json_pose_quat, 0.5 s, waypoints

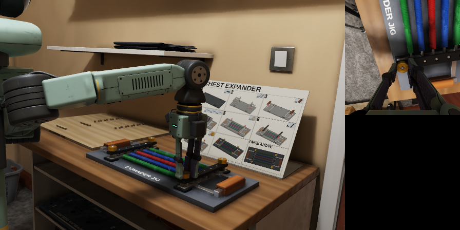R 434 -476 67, 0 0 -100, 98 -20 0, 25. Base. Camera -174 -944 354, 75 64 -19, 66 -75 5
{"arm": {"position": [0.434, -0.476, 0.067], "rotation": [0.000, -0.774, -0.633, 0.001], "gripper": 0.025}, "base": [0.000, 0.000, 0.000]}

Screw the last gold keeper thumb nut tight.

{"arm": {"position": [0.435, -0.475, 0.067], "rotation": [-0.003, -0.992, -0.124, 0.000], "gripper": 0.015}}
